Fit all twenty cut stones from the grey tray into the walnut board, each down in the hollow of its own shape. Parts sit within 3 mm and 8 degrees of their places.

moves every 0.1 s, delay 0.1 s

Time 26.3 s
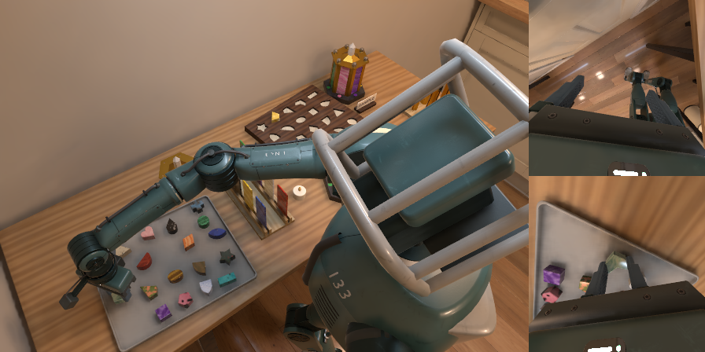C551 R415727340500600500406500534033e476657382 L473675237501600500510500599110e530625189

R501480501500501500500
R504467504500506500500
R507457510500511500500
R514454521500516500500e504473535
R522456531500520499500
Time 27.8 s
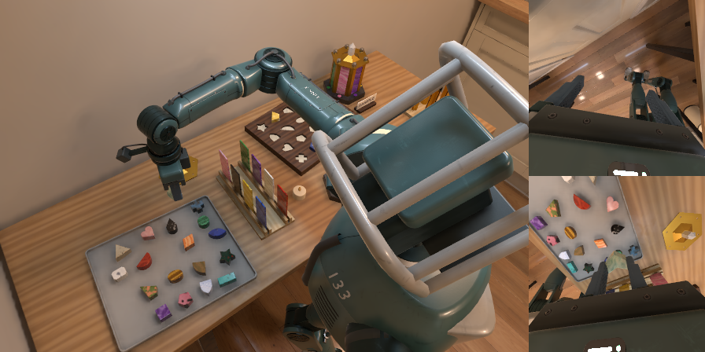C551 R450688391500600500469500595033e507638440 L473675237501600500510500599110e530625189

R536496550500522500500e552502524
R536498551500522499500e552503519
R536500550500522499500e553507515
R536500550500522500500e554508510
R536500550500521500500
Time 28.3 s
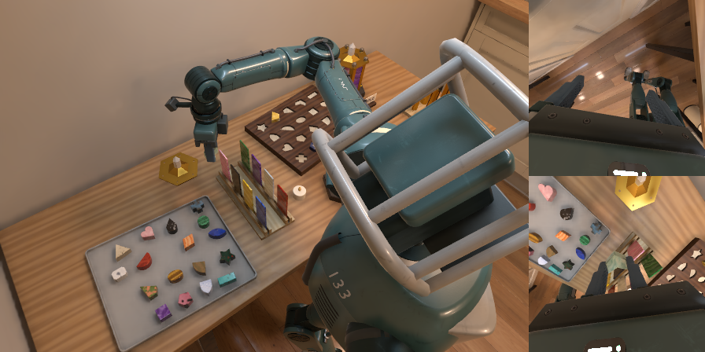C551 R469686419500600500510500599033e536640453 L473675237501600500510500599110e530625189

R535500550500521499500
R536501551500522499500
R535502550500521500500
R536503550500521500500
R535504549501522499500
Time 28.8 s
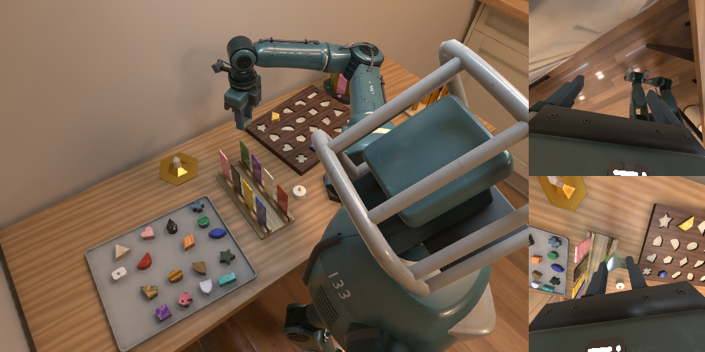C551 R488687447500600499549501587033e563645455 L473675237501600500510500599110e530625189

R535506550501522499500
R535507550500521500500e524507492
R535509550500521500500e520507493
R535511549501522500500e516504494
R535514549501522500500e512503495
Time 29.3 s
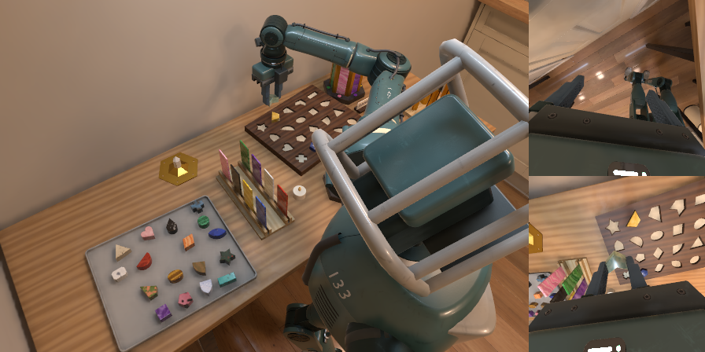C551 R507690475500600499580501560033e578648451 L473675237501600500510500599110e530625189

R534517548500521500500
R532523546500521500500
R530529544501522500500
R525537537501522500500
R519542529501521500500
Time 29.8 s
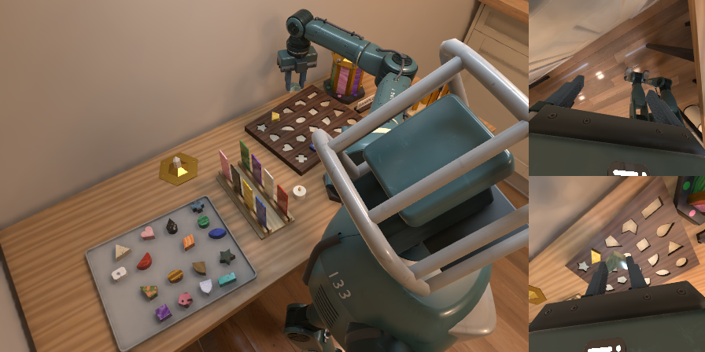C551 R526701501500600499598500522033e581649450 L473675237501600500510500599110e530625189

R511539518501516500500
R504530508500511500500
R499516501500506500500
hold
R499500499
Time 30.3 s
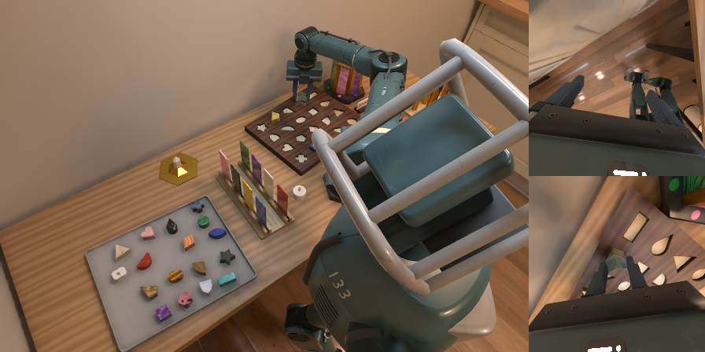C551 R531718510500600500600500495033e576649451 L473675237501600500510500599110e530625189

hold
R500501500
R500504500
R500508500
R500509501
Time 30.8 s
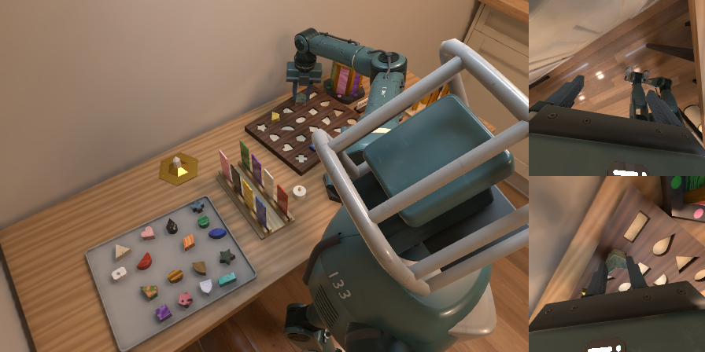C551 R531720510500600500600500495033e576649451 L473675237501600500510500599110e530625189

R500508501
R500507500
R500506500500500500510
R500505500500500500507
Re501505500
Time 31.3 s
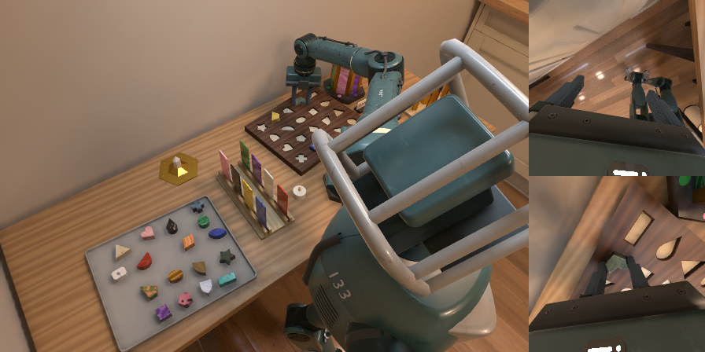C551 R531724510500600500600500495041e575649452 L473675237501600500510500599110e530625189

hold
R500498500
R500490500
R499480499
R495466494500499500500
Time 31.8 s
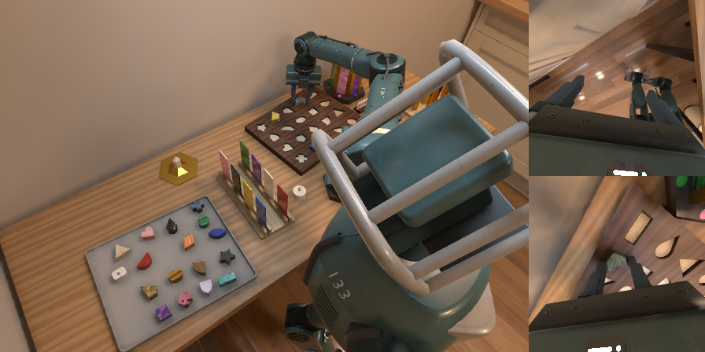C551 R531721510500600500600500495040e576650451 L473675237501600500510500599110e530625189

R489456488500498500504
R481454478
R472457468500498499500
R466465461
R461473457499498500500e492500503
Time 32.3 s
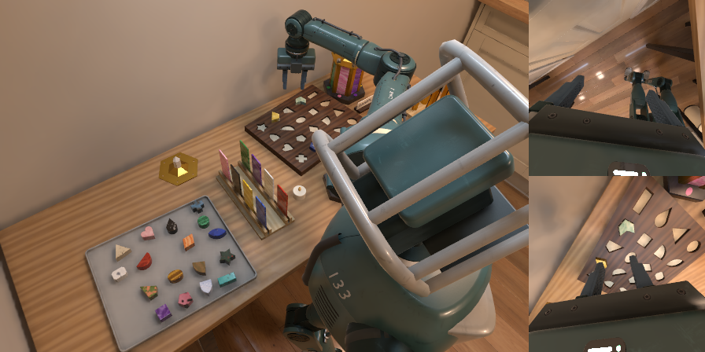C551 R521698498500600501600500498044e580648450 L473675237501600500510500599110e530625189

R459480455499497500500e488502504
R458483453499497500500
R458487453499498500500
R458490452500498500500
R457493452500497500500
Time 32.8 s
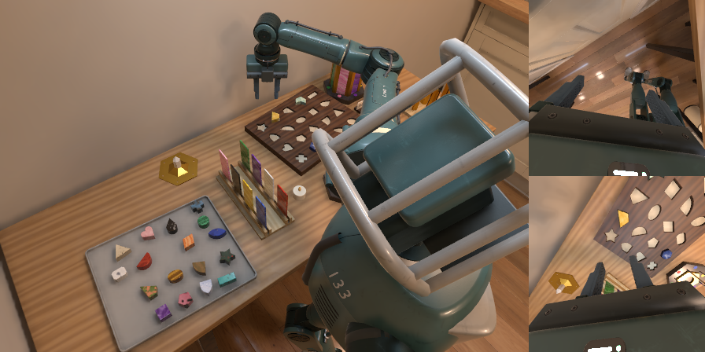C551 R499688472500600500600500503044e572647452 L473675237501600500510500599110e530625189

R457495452499497500500
R457496452499498501500
R457497452499498501500
R458498453499497500500
R458499453500497500500
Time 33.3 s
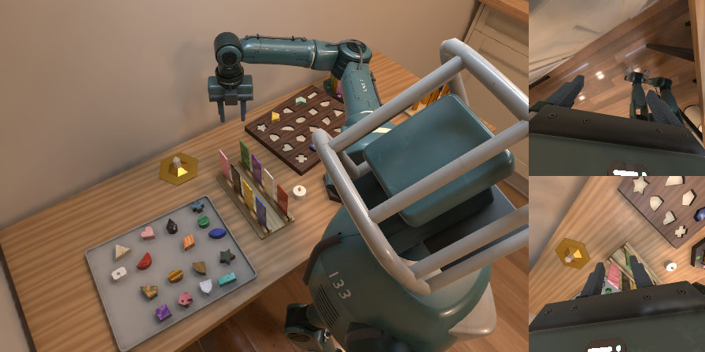C551 R476686445500600500600500507044e553643455 L473675237501600500510500599110e530625189

R457500452500498500500e450490493
R457501452500498500500
R457501452500497501500
R458503452
R458505453499498501500
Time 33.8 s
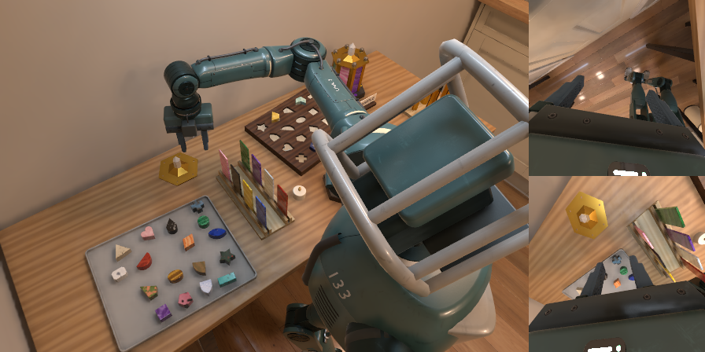C551 R453687418501600501599499512044e525639450 L473675237501600500510500599110e530625189

R458507453499497500500
R457510453500497500500e452497467
R457513453500498501500
R459516455500498501500
R460520456500497501500
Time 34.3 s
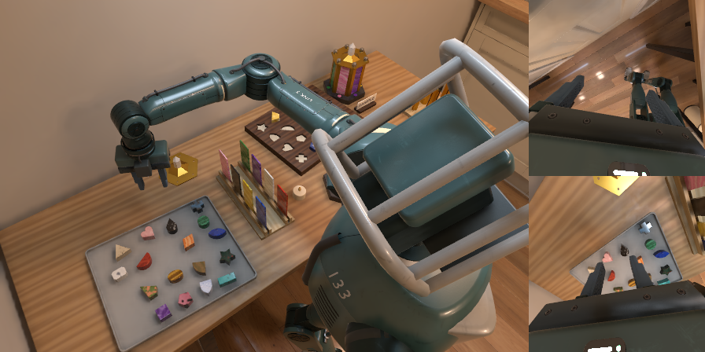C551 R431692392501600500599499516044e498638433 L473675237501600500510500599110e530625189

R462527458500497501500
R464535461500498501500
R470544468500498501500
R478548477500497501500e484523462
R487543488e490519474
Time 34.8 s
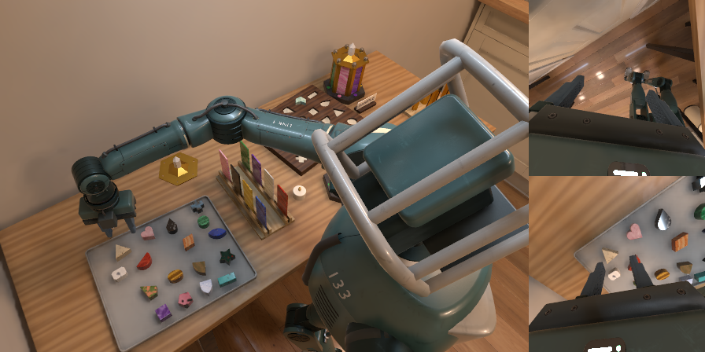C551 R413711370501600500598499521044e480647407 L473675237501600500510500599110e530625189

R494533496500499501500
R498519501
R499505501
hold
hold
R500505501
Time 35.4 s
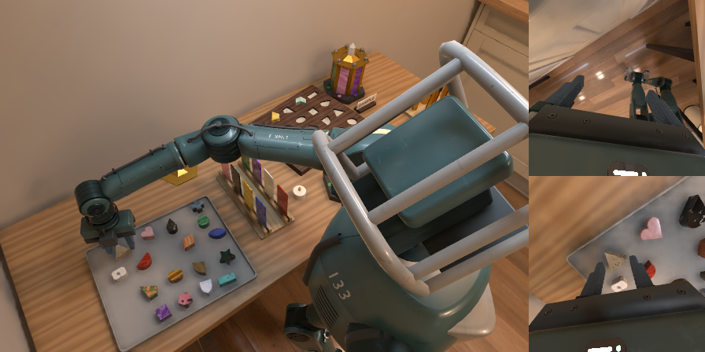C551 R410722368500600500597500522044e478654399 L473675237501600500510500599110e530625189

R500509501
R501510500
R501509500500499500460
R500505500500500500460
R500501500500500500460
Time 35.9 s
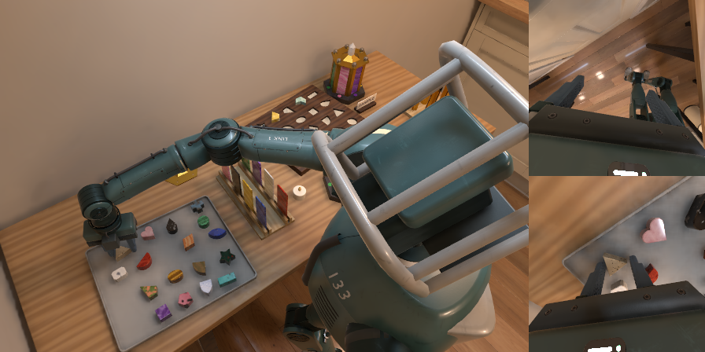C551 R411726368500600500597500523044e478656399 L473675237501600500510500599110e530625189

R500500500500500500464
R500498501
R500490500
R501479501
R505465504
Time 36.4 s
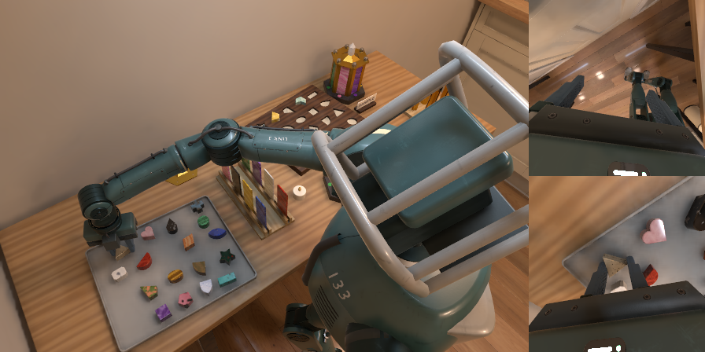C551 R411725368500600500597500523035e478655399 L473675237501600500510500599110e530625189

R511455509
R522452518e513472536
R532455526e521473544
R540463532e530480549
R544471535e534486547
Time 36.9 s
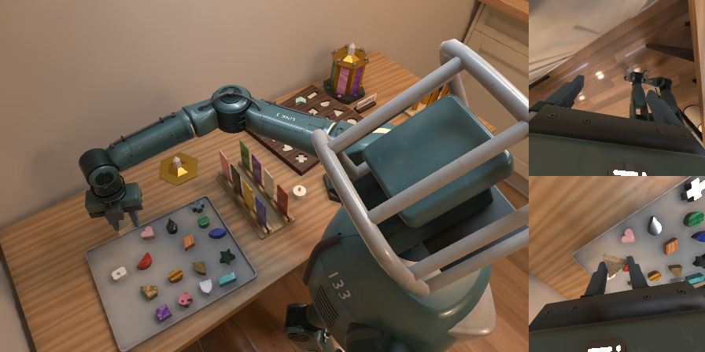C551 R419702376499600500597501523035e484643415 L473675237501600500510500599110e530625189

R546478538e539491545
R549482539e543494542
R550486540e548496539
R549489540
R550492541
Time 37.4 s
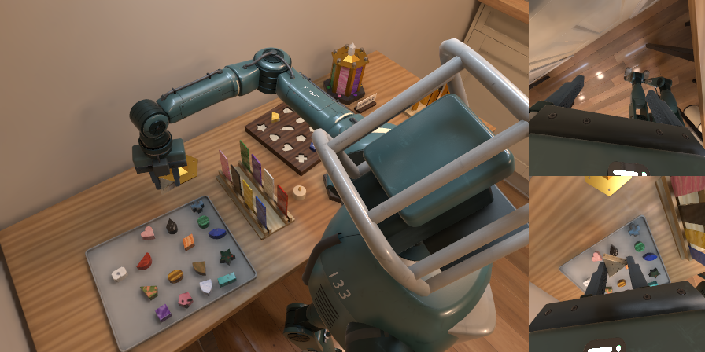C551 R444690397499600500597501523035e507638440 L473675237501600500510500599110e530625189

R550493541
R550495541
R551497541
R550498541
R550499541
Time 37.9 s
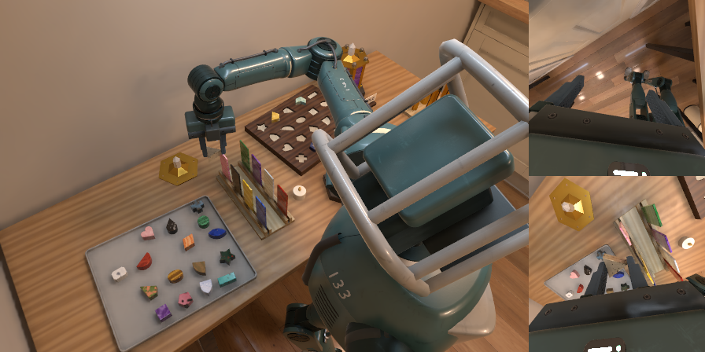C551 R471686420499600500597501523035e538641454 L473675237501600500510500599110e530625189

R551500542500501499500
R551500542
R549501540e555514488
R549502540
R550504541
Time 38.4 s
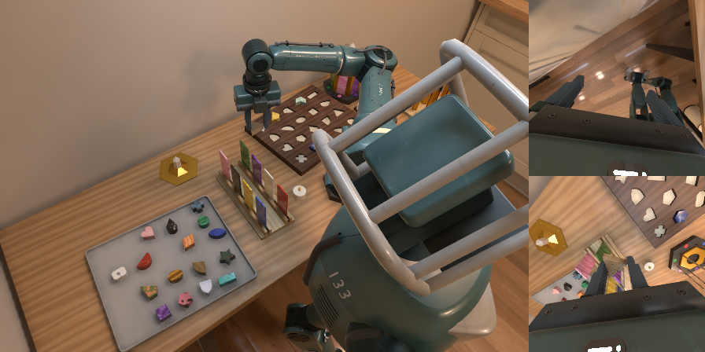C551 R498686443500600499598501522035e571647453 L473675237501600500510500599110e530625189

R550505541e546496480
R549505541e541488479
R549505541
R549508541501500500500
R548511540
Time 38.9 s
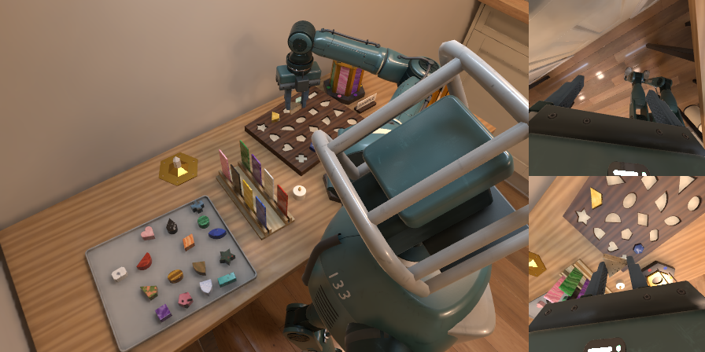C551 R525688466500600499598501522035e595647442 L473675237501600500510500599110e530625189

R548513539e518502485
R547517539e512506489
R546523538
R543529536
R537537531
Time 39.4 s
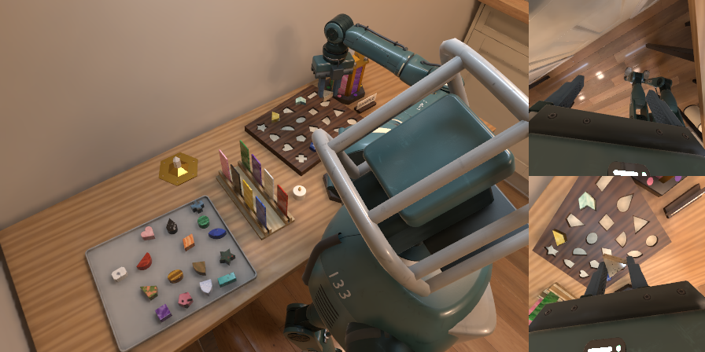C551 R551697488500600499598500522035e604648435 L473675237501600500510500599110e530625189

R528543524
R516541515
R506532507
R501517502
R499505500
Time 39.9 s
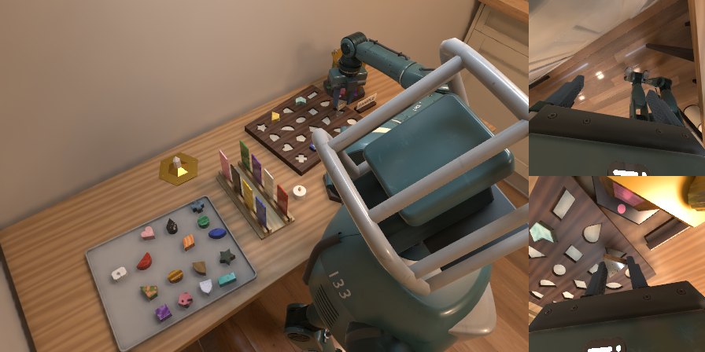C551 R564717499500600500598500522035e603652435 L473675237501600500510500599110e530625189

hold
hold
R499504500500501500500
R499508500
R500509500e499507500
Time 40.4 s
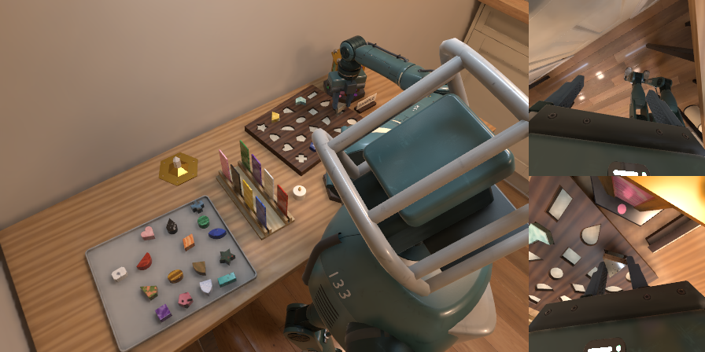C551 R564719499500600500598500521035e603653436 L473675237501600500510500599110e530625189

R500508500
R500507500
R500506500500500500510
R499504500500500500509
hold
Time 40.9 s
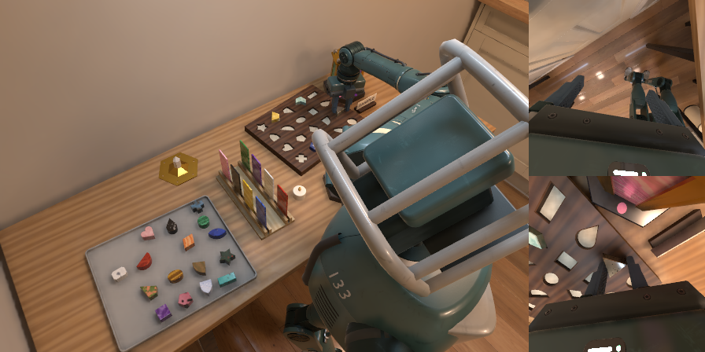C551 R564723499500600500598500521035e603655436 L473675237501600500510500599110e530625189

hold
R500498500
R501490500
R500480499
R496467494500499500500
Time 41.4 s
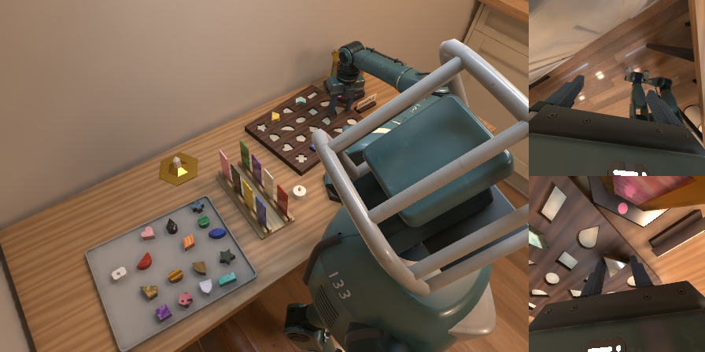C551 R564722499500600500598500521044e603655436 L473675237501600500510500599110e530625189

R490457488500498500496
R481455478500498500500
R472459469500497500500e506491495
R466465462500497500500e503497497
R464472458499497500500
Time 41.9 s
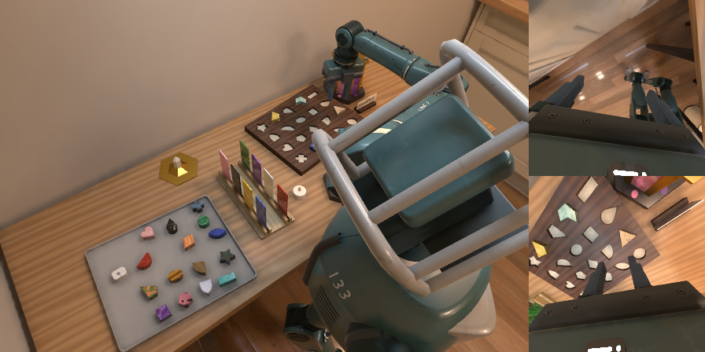C551 R556701490500600501597500525040e606648433 L473675237501600500510500599110e530625189

R461479455499497500500
R460484453499496500500
R460487452500496500500e492491509
R460490451499497500500e487489513
R460493450499497500500
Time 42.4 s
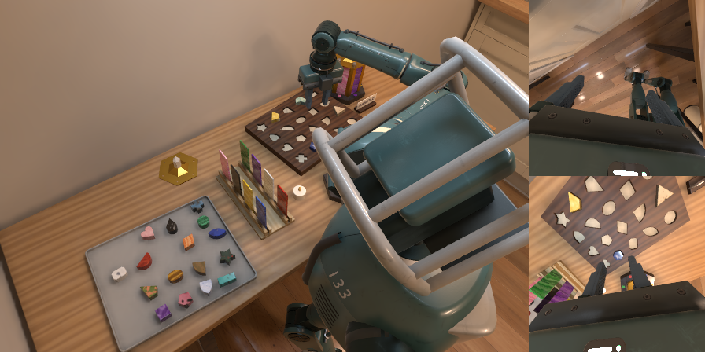C551 R535689465500600501595499531040e604645435 L473675237501600500510500599110e530625189

R460495450499497501500
R461496450499497501500
R461497448499496500500e461500525
R461499448499496500500e451502526
R461499449499497500500e444502525
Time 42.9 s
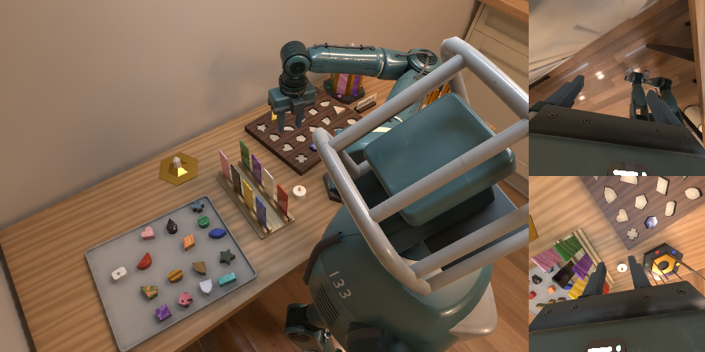C551 R515686437500600501593500537040e589642446 L473675237501600500510500599110e530625189

R462499448499497501500
R463501448500497501500
R464502448500497500500
R464502447499496500500
R465503448499497501500e425500492 Le500500500
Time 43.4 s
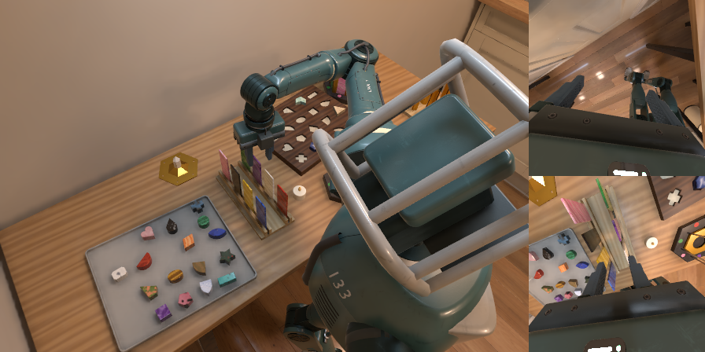C551 R495686408500600501591499542040e552643455 L473675237501600500510500599110e530625189

R465505448499497501500e428498484
R465506447499497500500
R466508447500497500500
R467511447500496501500
R468513447499496501500
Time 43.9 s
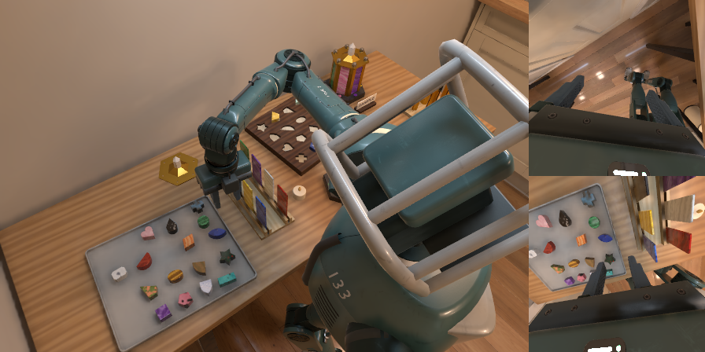C551 R477689379501600501588499547040e512644444 L473675237501600500510500599110e530625189

R469516448499497500500
R469521449500497500500e458507455
R470527451500497501500e465508456
R473533455499497501500
R478542463499496501500
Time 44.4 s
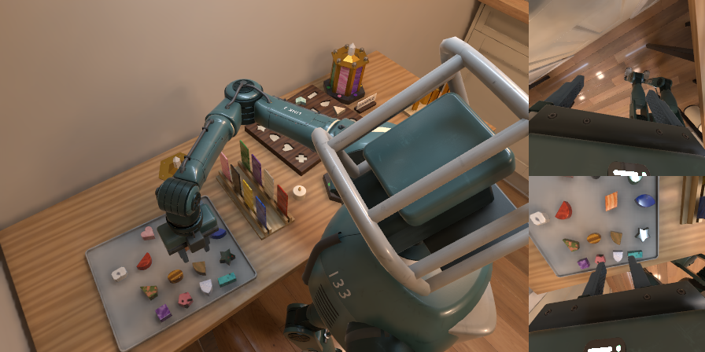C551 R461700350501600501585499553040e487648420 L473675237501600500510500599110e530625189

R482547472499496501500e489529471
R489542484
R495533494500498500500
R498519500
hold
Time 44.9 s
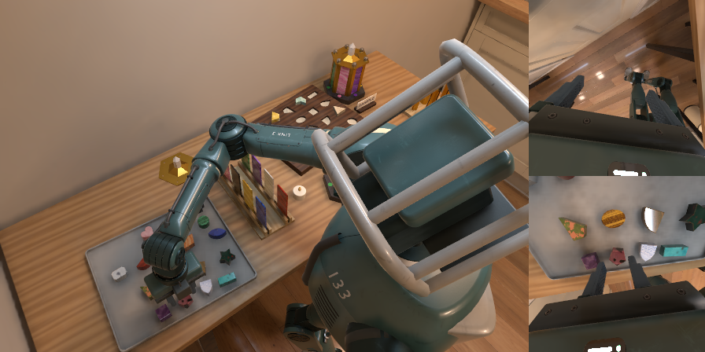C551 R454721336501600500582499558040e482660406 L473675237501600500510500599110e530625189

hold
hold
R500505500
R500510500500501500500
R500511501
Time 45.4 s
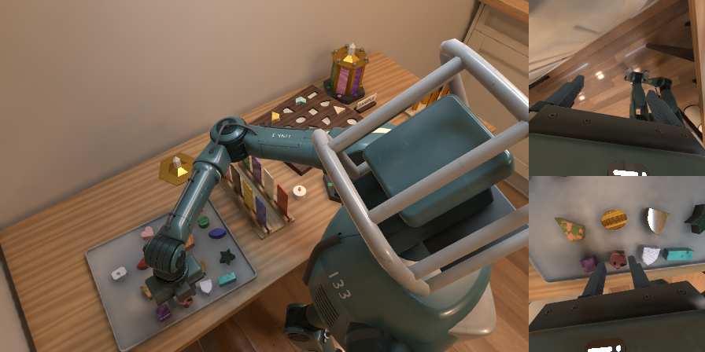C551 R454723336500600500582500558040e482661406 L473675237501600500510500599110e530625189

R500508501500500501460
R500505500
hold
hold
R500499500
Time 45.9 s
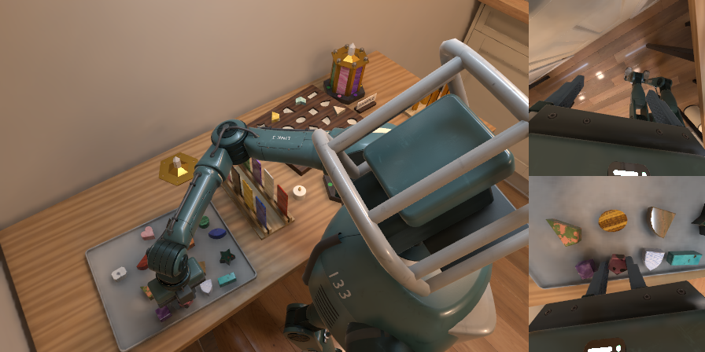C551 R454727336500600500582500557031e482663406 L473675237501600500510500599110e530625189

R500491500
R500479501
R502465504
R505455509
R512451519500499499500e506475521
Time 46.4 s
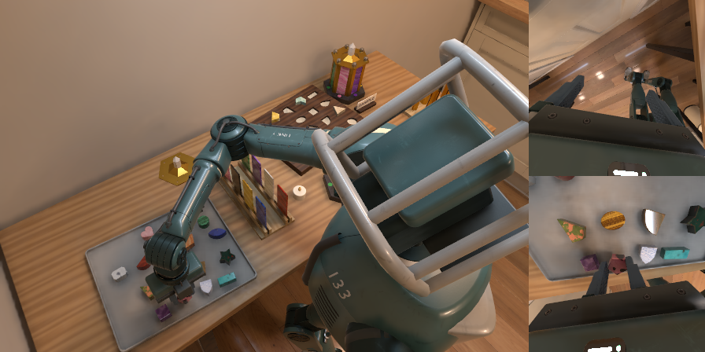C551 R454718337499600500582501557031e482660407 L473675237501600500510500599110e530625189

R518452529e512475529
R523458538500499500500e520477537
R528467545500498500500
R530475550
R531481552501499499500
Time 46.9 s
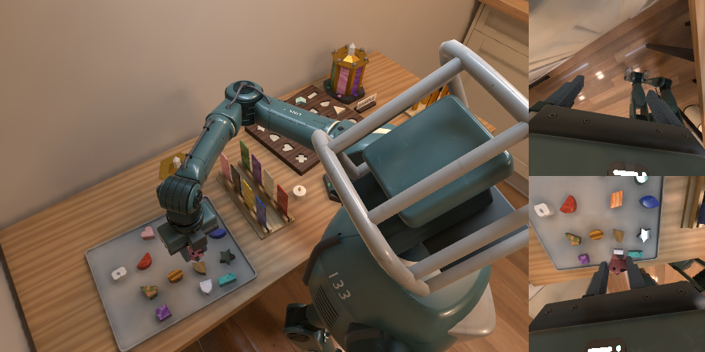C551 R464694354499600499580501559031e491647425 L473675237501600500510500599110e530625189

R532486553501499499500
R533490553
R533494555500498499500
R533496555
R533498554501499499500
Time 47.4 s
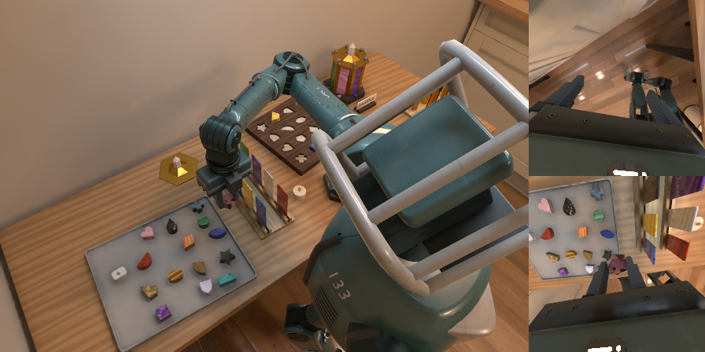C551 R481687383499600499579501561031e519645448 L473675237501600500510500599110e530625189

R533500554501499499500
R533501555
R533502555500499500500
R532504554501498500500
R532505554e564496485
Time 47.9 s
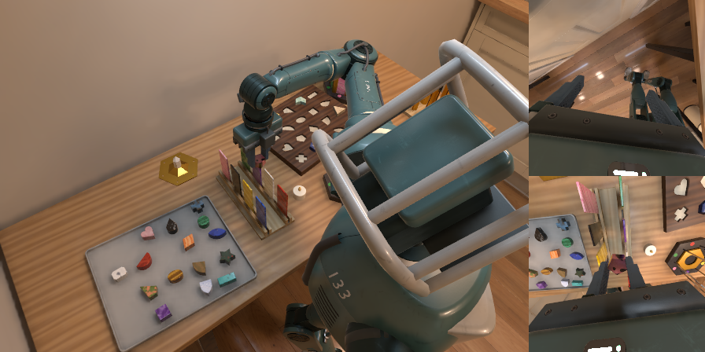C551 R498686414500600499578501563031e561643455 L473675237501600500510500599110e530625189

R532507554500499499500e556498481
R532510554500498500500e549499479
R532514553e541499479
R531517552501499500500e532498481
R529524549e523499485
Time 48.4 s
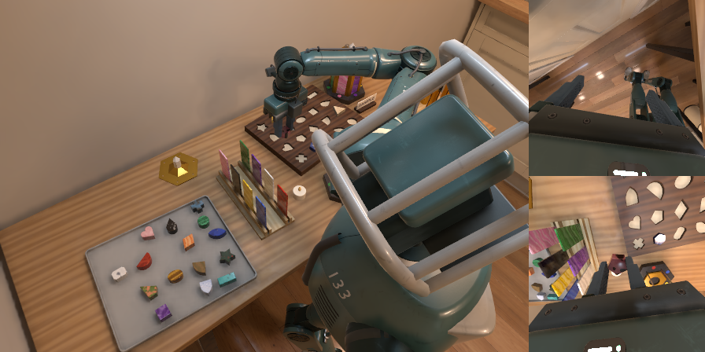C551 R515691443500600499576501565031e591641445 L473675237501600500510500599110e530625189

R526530545501498499500e515500490
R522539538e507499495
R517546530500499500500e502502499
R509541517500499500500
R502531506501499500500
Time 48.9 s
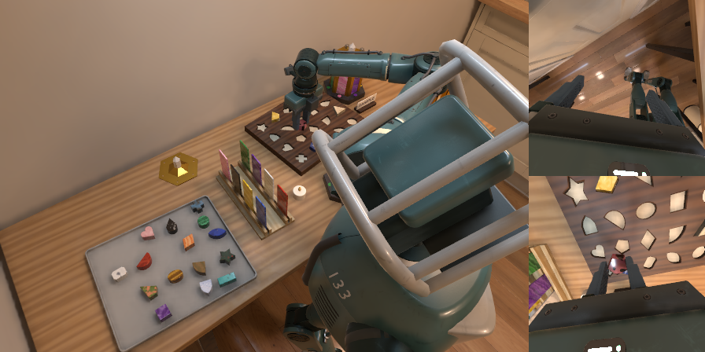C551 R528710466500600499575500566031e598642440 L473675237501600500510500599110e530625189

R500517501501499500500
R500505500
hold
hold
R500504500
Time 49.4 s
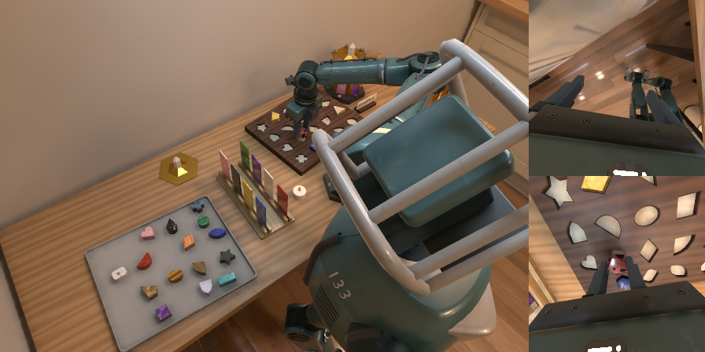C551 R529719468500600500574500567031e596642441 L473675237501600500510500599110e530625189

R500508500
R500509500
R499509500
R499507500
R500506500500501500510
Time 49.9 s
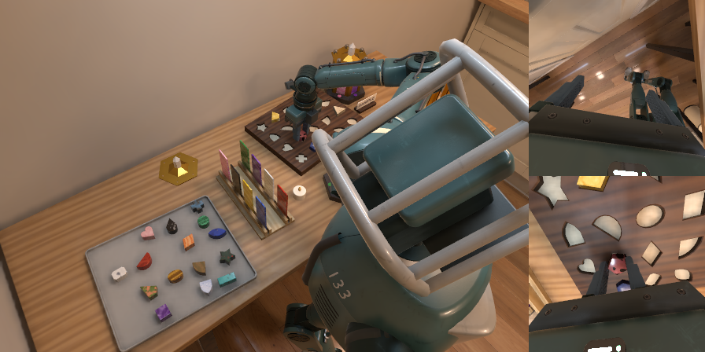C551 R529723468500600500574500567031e595642442 L473675237501600500510500599110e530625189

R500504500500501500508
R500501500500500500500
hold
R500498500
R500490500
